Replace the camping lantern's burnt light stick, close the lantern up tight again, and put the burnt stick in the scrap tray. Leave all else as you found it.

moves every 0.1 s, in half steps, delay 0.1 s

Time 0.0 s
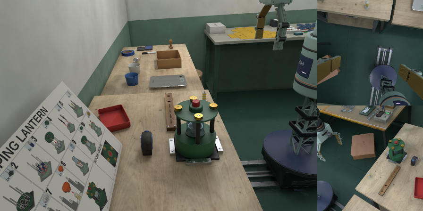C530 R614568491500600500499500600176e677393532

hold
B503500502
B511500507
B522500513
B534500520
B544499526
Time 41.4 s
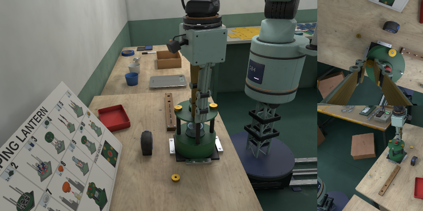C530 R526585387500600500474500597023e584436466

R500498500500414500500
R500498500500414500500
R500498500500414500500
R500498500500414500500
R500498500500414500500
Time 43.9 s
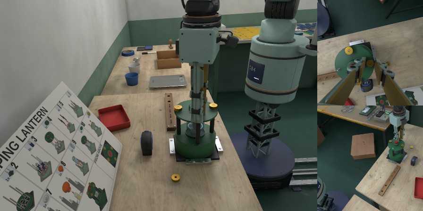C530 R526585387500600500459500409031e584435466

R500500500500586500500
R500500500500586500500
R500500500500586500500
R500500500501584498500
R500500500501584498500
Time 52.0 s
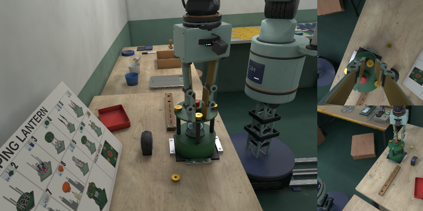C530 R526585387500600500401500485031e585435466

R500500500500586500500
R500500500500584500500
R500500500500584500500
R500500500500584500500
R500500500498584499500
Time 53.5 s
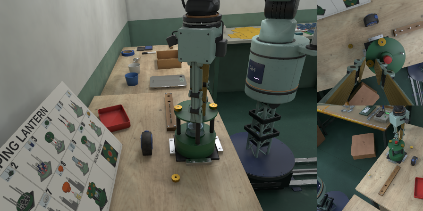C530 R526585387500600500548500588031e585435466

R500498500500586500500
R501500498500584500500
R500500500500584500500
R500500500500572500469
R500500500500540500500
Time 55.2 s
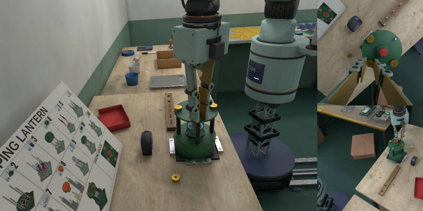C530 R526585387500600500568500573023e584435466

R500500500500414500500
R500500500500414500500
R500500500500414500500
R500500500500414500500
R500500500500414500500
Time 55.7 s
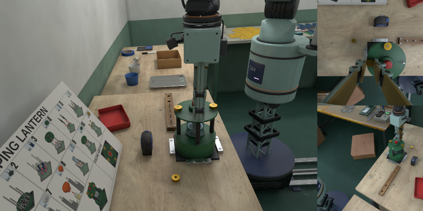C530 R526585387500600500498500600023e584435466

R500500500500414500500
R500500500500414500500
R500500500500414500500
R500500500500414500500
R500500500500414500500
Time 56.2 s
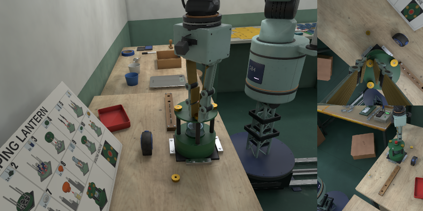C530 R526585387500600500434500575023e585435466

R500500500500414500500
R500500500500414500500
R500500500500414500500
R500500500500414500500
R500498500500414500500
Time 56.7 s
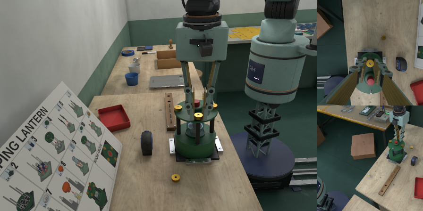C530 R526585387500600500400500508023e585435466

R500498500500414500500
R500498500500414500500
R500498500500414500500
R500498500500414500500
R500498500500414500500
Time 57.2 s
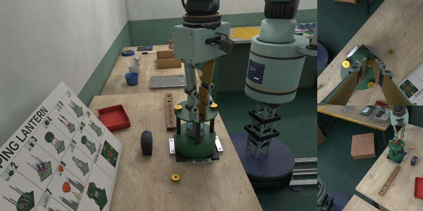C530 R526585387500600500428500430023e584435466

R500498500500414500500
R500498500500414500500
R500498500500414500500
R500498500500414500500
R500498500500414500500
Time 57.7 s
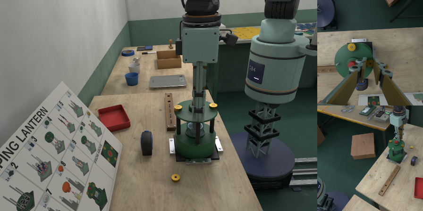C530 R526584387500600500490500401023e584435466

R500498500500422500510
R500498500500452500508
R500498500500482500500
hold
R500502500500508500500
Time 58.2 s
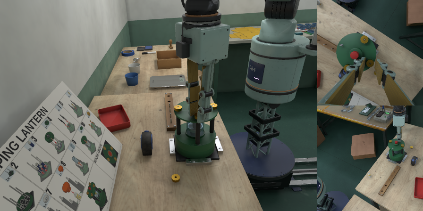C530 R526584387500600500542500409031e584435466

R502502501500538500500
R502500501500570500500
R500500500500586500500
R500500500500588500500
R500502500500586500500
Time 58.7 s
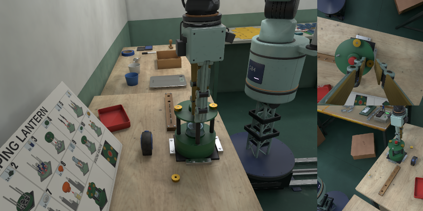C530 R526584387500600500502500400031e585435466

R500500500500586500500
R500500500500586500500
R500500500500586500500
R500500500500588500500
R500500500500588500500
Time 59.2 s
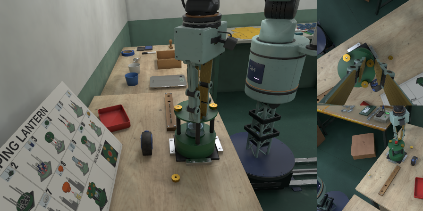C530 R526584387500600500426500433031e585435466

R500500500500586500500
R500500500500586500500
R500500500500586500500
R500500500500586500500
R500500500500586500500
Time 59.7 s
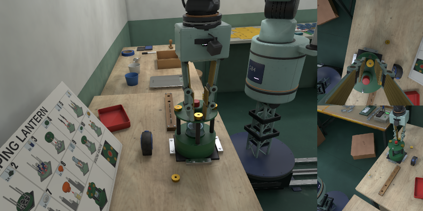C530 R526584387500600500400500497031e585435466

R500500500500588500500
R500500500500588500500
R500500500500586500500
R501500498500586500500
R501502498498586499500
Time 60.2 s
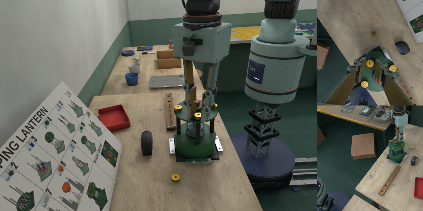C530 R526584387500600500432500573031e585435466

R500502500498586499500
R499500502500586500500
R500498500500586500500
R501500498500588500500
R500500500500586500500
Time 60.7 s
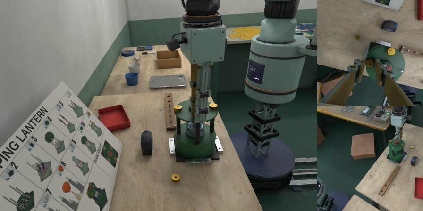C530 R526585387500600500503500600031e585435466

R500500500500586500500
R500500500500586500500
R500500500500586500500
R500500500500586500500
R500502500500588500500
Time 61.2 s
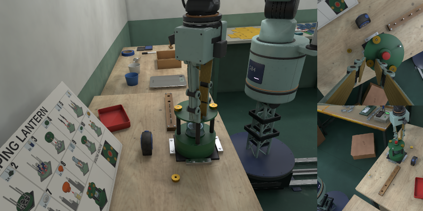C530 R526585387500600500573500569031e585435466

R500500500500588500500
R500500500500586500500
R500500500500586500500
R500500500500568500500
R500500500500534500500
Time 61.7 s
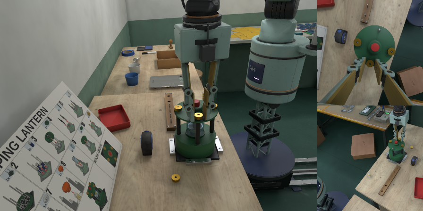C530 R526585387500600500600500498031e584435466

hold
hold
hold
R500500500500500500491
hold
hold
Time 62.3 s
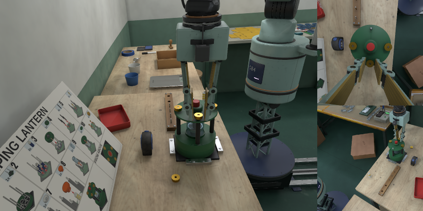C530 R526585387500600500599500490031e584435466

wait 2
R500500500500500500497
R500500500500500500497
hold
R500500500500482500500
R500500500500448500500
R500500500500422500500
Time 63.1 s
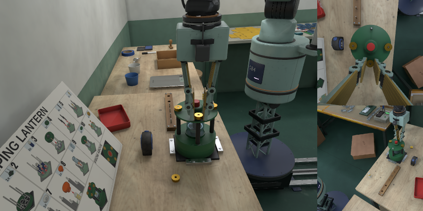C530 R526585387500600500600500499024e584435466

R500500500500414500500
R500500500500414500500
R500500500500414500500
R500500500500414500500
R500500500500414500500
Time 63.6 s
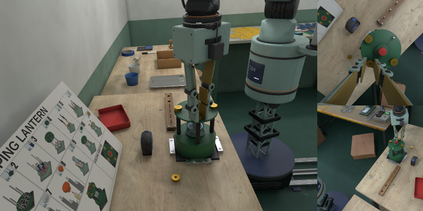C530 R526585387500600500573500568024e585435466

R500500500500414500500
R500500500500414500500
R500500500500414500500
R500500500500414500500
R500500500500414500500
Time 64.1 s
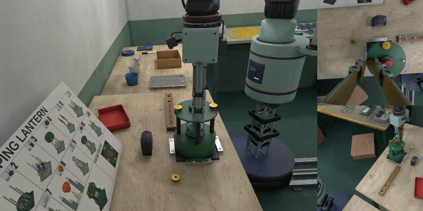C530 R526585387500600500512500599024e585435466

R500500500500414500500
R500500500500412500500
R500500500500412500500
R500500500500414500500
R500500500500414500500
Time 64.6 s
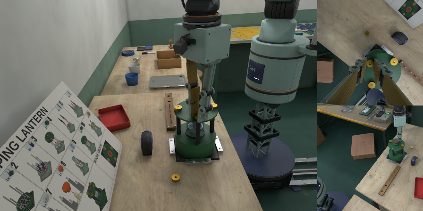C530 R526585387500600500433500574024e584435466

R500500500500414500500
R500500500500414500500
R500500500500414500500
R500500500500414500500
R500500500500414500500
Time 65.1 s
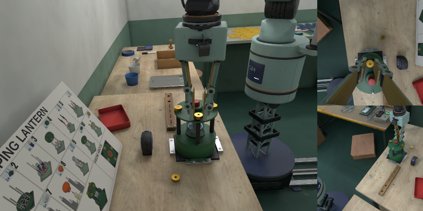C530 R526584387500600500401500514024e584435466

R500500500500414500500
R500500500500414500500
R500500500500414500500
R500500500500414500500
R500500500500414500500
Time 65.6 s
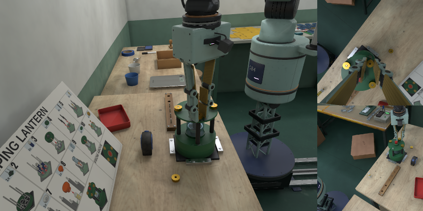C530 R526584387500600500424500435024e584435466

R500500500500414500500
R500500500500414500500
R500500500500414500500
R500500500500414500500
R500498500500436500500
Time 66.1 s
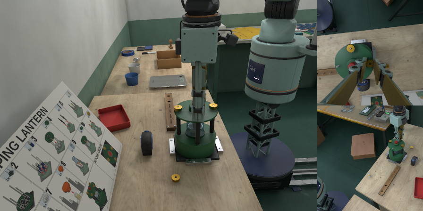C530 R526584387500600500492500400024e584435466

R500496500500470500500
hold
R500498500500500500500
hold
hold
R500482500499506502500
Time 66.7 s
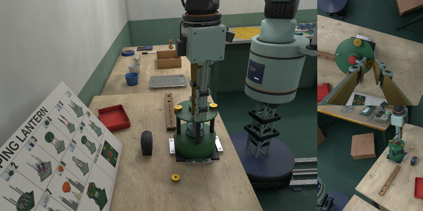C530 R526584387500600500513500401024e584435466

R499462502499514502500
R500440509500532500500
R500436522500550500500
R497452550500564500500
R498472580501572498500
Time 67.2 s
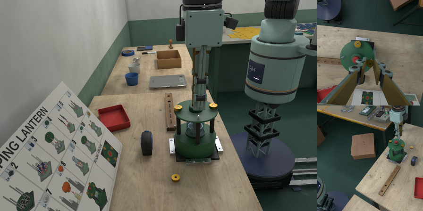C530 R526572389499600500486499401024e588427473

R494494596501576498500
R495506598501576498500
R496516599501576498500
R496524597503576499500
R496536592504576497500
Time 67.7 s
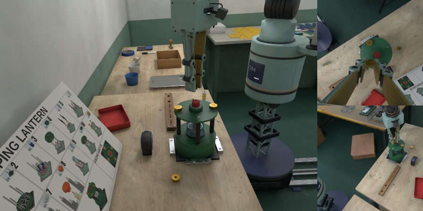C530 R524573414500600498427499432024e587417487

R497546584504576497500
R497562577503576499500
R497574563503576499500
R498584548503576499500
R498592535503576499500
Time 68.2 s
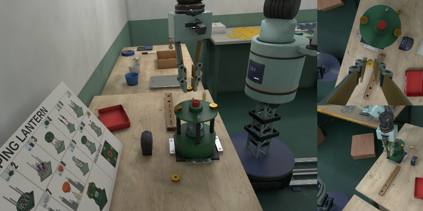C530 R524585432500600499401500487024e583417491

R501594521503576499500
R501594512502576501500
R498594504502574501500
R502588501502570501500
R500570500500554500500
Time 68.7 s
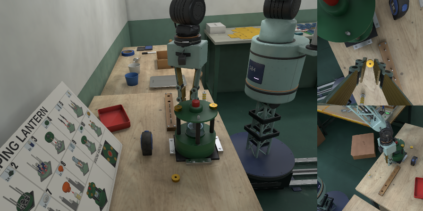C530 R523612437501600500418500558024e571432482

R500552500499536502500
R500534500499518502500
R501526498
R500514500
hold
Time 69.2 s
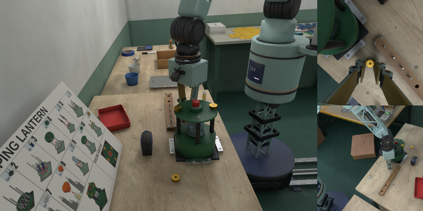C530 R523623437501600501434500575024e567437479

hold
hold
R500500500500500500512
hold
hold
hold
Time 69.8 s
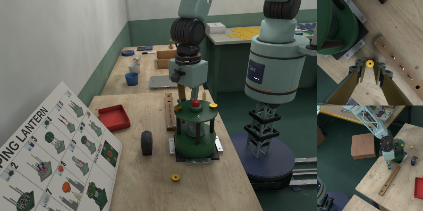C530 R523623437500600500434500575034e567438479

hold
hold
R500490500
R500474500500502500500
R500450500500518500500
R500432500500546500500
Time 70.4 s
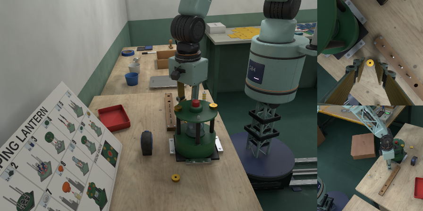C530 R523618437500600500437500578036e569434481

R500420500500566500500
R500416500500574500500
R499416497501576498500
R499414493501578498500
R496414487501578498500
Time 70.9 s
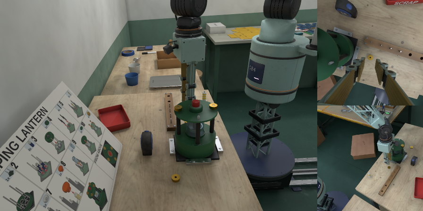C530 R523597436500600499496501600036e578421489

R494416481501576498500
R490422470501576498500
R487428460501576498500
R484436447501576498500
R481448436500576500500
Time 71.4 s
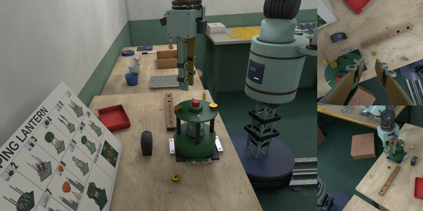C530 R521577428500600500561500579036e584416492

R477462426500578500500
R476476420500578500500
R473492417500576500500
R474502415497576501500
R477520426497574501500
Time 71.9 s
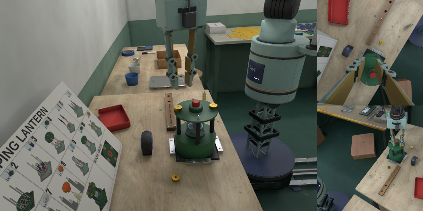C530 R514571408501600501598499522036e582424482

R482542443497570501500
R489556465497560501500
R496556482496544503500
R498544495496526503500
R501538498
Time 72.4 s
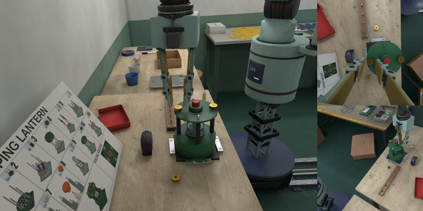C530 R512581400501600501597500477036e578432475

R500528500499502502464
hold
R500502500
hold
hold
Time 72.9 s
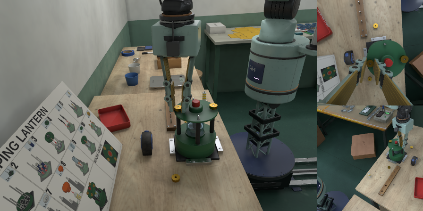C530 R512585400500600500597500474024e577434473

hold
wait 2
R500500500500464500500
R500500500500430500500
R500500500500414500500
R500500500500414500500
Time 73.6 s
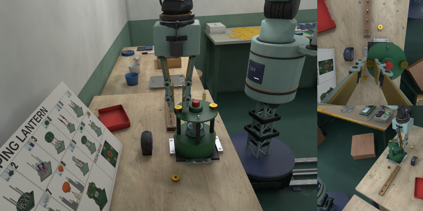C530 R512585400500600500600500505023e577434474

R500500500500414500500
R500500500500414500500
R500500500500414500500
R500500500500412500500
R500500500500412500500
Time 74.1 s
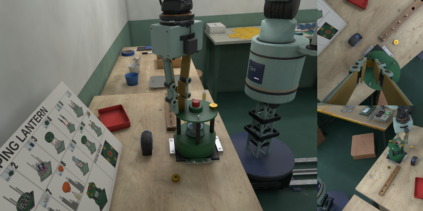C530 R512585400500600500568500573023e577434474

R500500500500414500500
R500500500500414500500
R500500500500414500500
R500500500502414501500
R500500500502414501500
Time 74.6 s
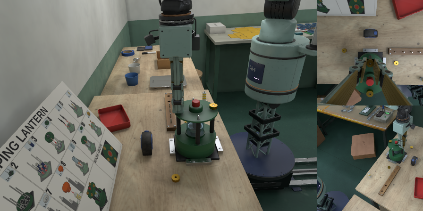C530 R512585400500600500505500600023e576434474

R500500500500414500500
R500500500500414500500
R500500500500414500500
R500500500500414500500
R500500500500414500500
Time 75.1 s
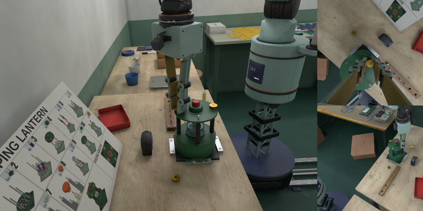C530 R512585400500600500428500569023e576434474

R500500500500414500500
R500500500500414500500
R500500500500412500500
R500500500500412500500
R500500500500414500500
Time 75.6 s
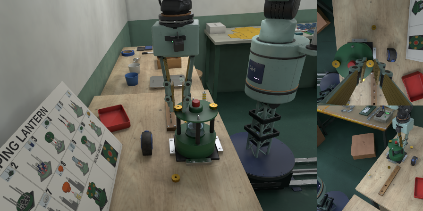C530 R512585400500600500400500506023e576434473

R500500500500416500500
R500500500500414500500
R500500500500414500500
R500500500500414500500
R500500500500414500500
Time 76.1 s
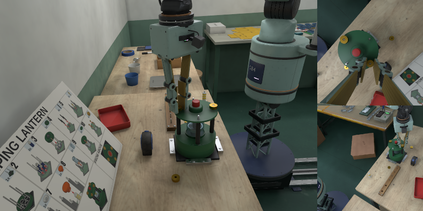C530 R512585400500600500429500429023e576434473

R500500500500414500500
R500500500500414500500
R500500500500422500510
R500500500500452500508
R500500500500482500500
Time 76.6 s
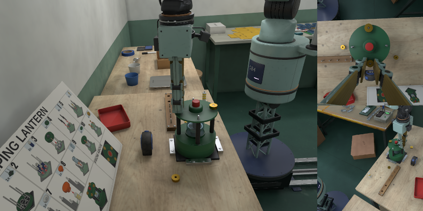C530 R512585400500600500494500400023e577434473

hold
R500500500500508500500
R500500500500538500500
R500500500500568500500
R500500500500584500500
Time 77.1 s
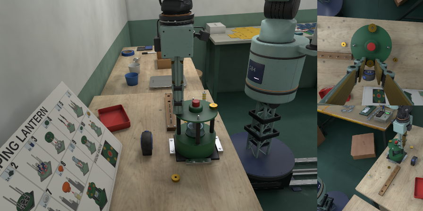C530 R512585400500600500488500401031e577434473

R500500500500586500500
R500500500500586500500
R500500500500586500500
R500500500500584500500
R500500500500584500500
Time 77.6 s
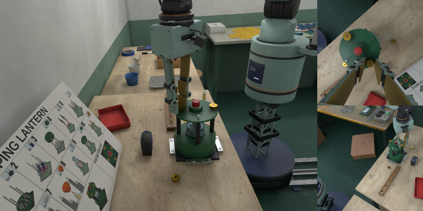C530 R512585400500600500422500437031e577434473

R500500500500586500500
R500500500500586500500
R500500500500584500500
R500500500500584500500
R500500500500584500500
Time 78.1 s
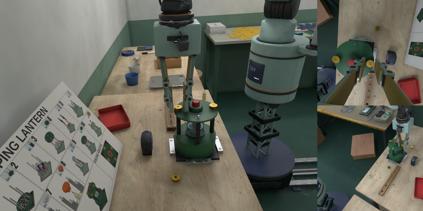C530 R512585400500600500400500508031e577434473

R500500500500586500500
R500500500500586500500
R500500500500584500500
R500500500500584500500
R500500500500584500500
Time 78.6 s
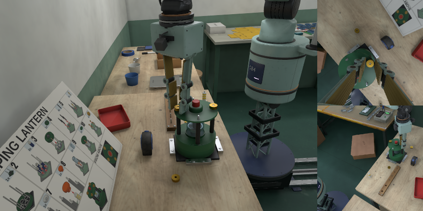C530 R512585400500600500439500580031e577434474

R500500500500586500500
R500500500500586500500
R500500500500584500500
R500500500500584500500
R500500500500584500500
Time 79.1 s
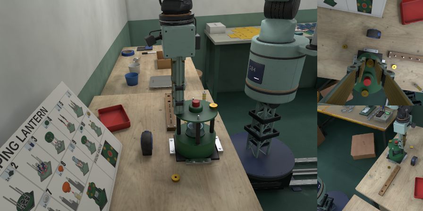C530 R512585400500600500511500599031e577434473

R500500500500586500500
R500500500500586500500
R500500500500586500500
R500500500500584500500
R500500500500584500500
